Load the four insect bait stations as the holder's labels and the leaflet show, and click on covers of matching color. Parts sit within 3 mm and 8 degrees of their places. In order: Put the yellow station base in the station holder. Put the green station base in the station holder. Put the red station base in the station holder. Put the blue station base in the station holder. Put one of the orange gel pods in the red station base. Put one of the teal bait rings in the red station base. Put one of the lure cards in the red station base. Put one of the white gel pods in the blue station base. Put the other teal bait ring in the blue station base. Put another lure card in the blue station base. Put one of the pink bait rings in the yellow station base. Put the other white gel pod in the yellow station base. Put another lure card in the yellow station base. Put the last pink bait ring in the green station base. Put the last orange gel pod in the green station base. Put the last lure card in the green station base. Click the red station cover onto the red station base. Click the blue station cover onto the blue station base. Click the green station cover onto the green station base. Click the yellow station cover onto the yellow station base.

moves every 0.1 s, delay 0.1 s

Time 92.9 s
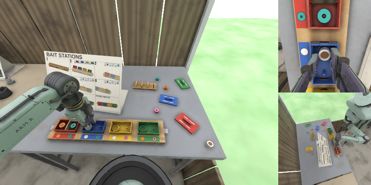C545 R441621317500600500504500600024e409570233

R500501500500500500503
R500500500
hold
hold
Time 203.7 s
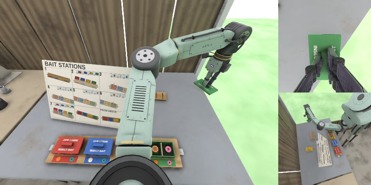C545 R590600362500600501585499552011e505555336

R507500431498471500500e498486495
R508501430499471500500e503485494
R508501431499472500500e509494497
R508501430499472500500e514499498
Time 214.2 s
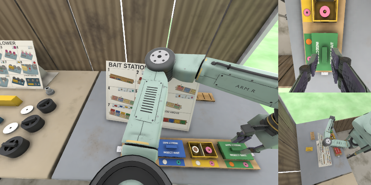C545 R596608289500600500503500600028e517555334

R470454514500506500500e469486501
R453470523500508500500e453497506
R444485527500509501500e443507508
R438494529500510501500e436517507
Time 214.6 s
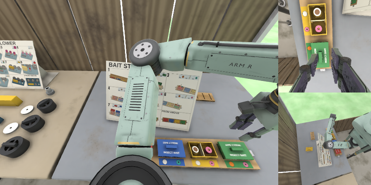C545 R582591296501600500511500599028e506549334

R438499529500510501500e430512500
R438501529500510501500e427506491
R438501529500511501500e425500481
R436501529500511501500e423496471
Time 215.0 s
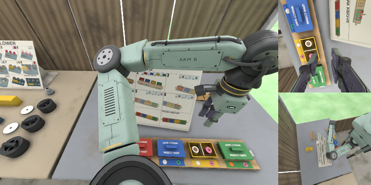C545 R561590306501600500523500597028e478554334

R438501528500511501500e429500467
R437501526500511501500e433502461
R436501524500512501500e437500454
R434500521500512501500e441496446
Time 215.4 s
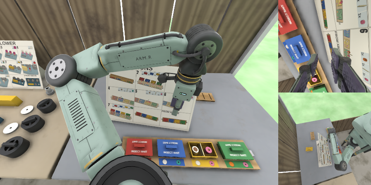C545 R532591318501600500539500592028e447554321

R434500517500512501500e447496441
R432501514500512501500e452498437
R433500510500511501500e461499438
R431500508501512501500e467499435
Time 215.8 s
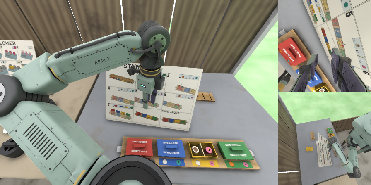C545 R505591325501600499555500584028e425554298

R433500506501512501500e474499436
R433501507500512501500e482495438
R433501509500512501500e488498448
R433500512500513501500e493497457
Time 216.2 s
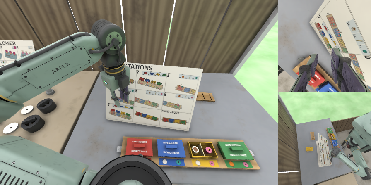C545 R477591328501600500568500574028e413554272

R435500516500513501500e497495467
R439500525501512501500e501493484
R443500536501512501500e500501504
R455500547501513501500e502504527
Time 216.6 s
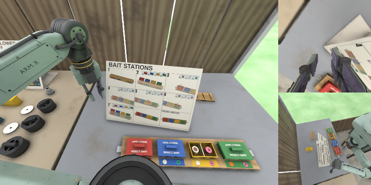C545 R451591336501600500580499561028e411553258

R466501558500513501500e505505543
R480501564501513501500e511503554
R492501568501513501500e517501560
R506501568501512502500e523500562
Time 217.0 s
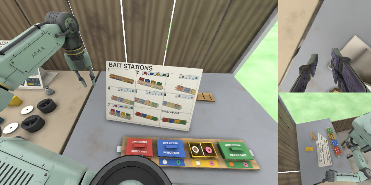C545 R438591358502600499589499545028e413554272

R520500566501512502500e529499563
R536500557502512501500e531499557
R549500546502512501500e531499547
R560500534502512501500e530499540
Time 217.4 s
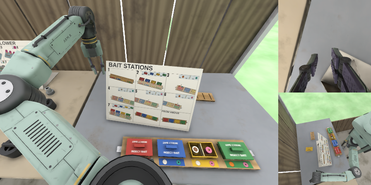C545 R444591381501600499595500531028e424554297

R566501523501512501500e529498534
R569501515501512500500e527498529
R570500510501511500500e528498527
R570499508501511500500e530498526
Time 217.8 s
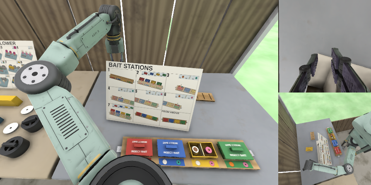C545 R473591392500600499599500513028e436554311

R569500507500511500500e533498525
R569500507500511499500e536499526
R567500506500510499500e538500524
R568501506501510499500e541500524
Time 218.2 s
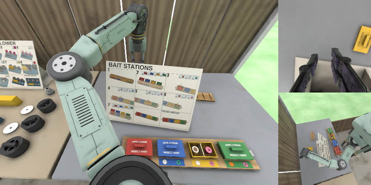C545 R501591395500600499600500498028e449553322

R569503506501510500500e544502522
R566507506500509500500e547503521
R564513506500509500500e547506518
R549523505501507500500e534511514
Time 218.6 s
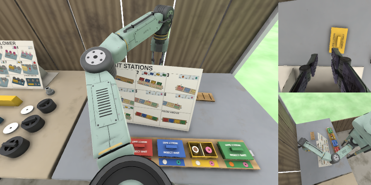C545 R528593397500600499599500484028e468553331

R530534503501505499500e514517509
R511535502e500516505
R502529501500501499500
R500517500
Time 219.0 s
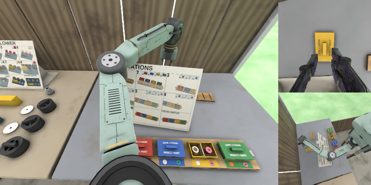C545 R540605398500600500598500478028e477559336

R500507500
hold
R499500500
hold
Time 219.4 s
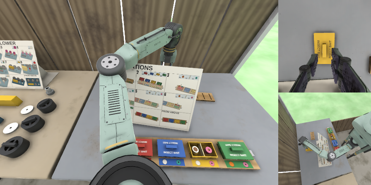C545 R540608398500600500597500478028e476561336

Re500492498
Re501480495
Re503471492
Re506469491
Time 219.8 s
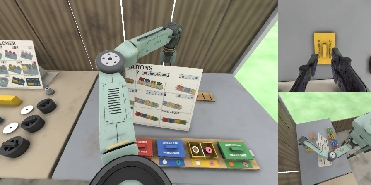C545 R540608398500600500597500478028e476558335

Re507470490
Re510470490
Re511472490
Re513474490
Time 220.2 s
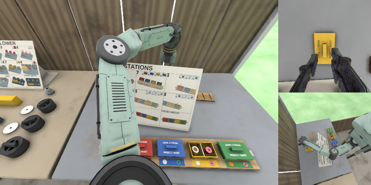C545 R540608398500600500597500478028e479546331

Re513479491
hold
hold
hold
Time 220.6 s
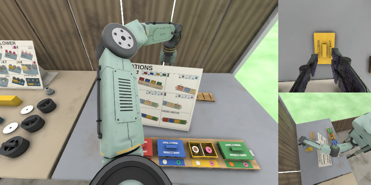C545 R540608398500600500597500478028e483537328

R499510499
R499520498e490513506
R499527497e486522509
R499529498e485527510
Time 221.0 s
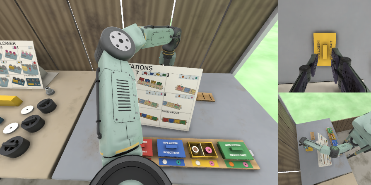C545 R539613398500600500597500478028e482540329

R499528499e488527509
R500526499e490525508
R500520500e493519506
R500514500e495514504
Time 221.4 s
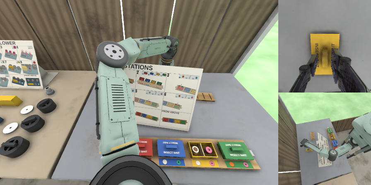C545 R539624397500600500597500478028e477550333

R500507500e497508502
hold
hold
R501499500500500500472
hold
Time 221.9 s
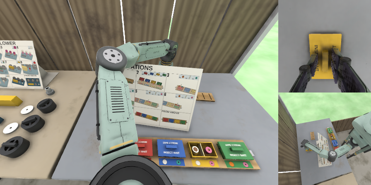C545 R539627397500600500597500478028e475554334

R500500500
hold
hold
hold
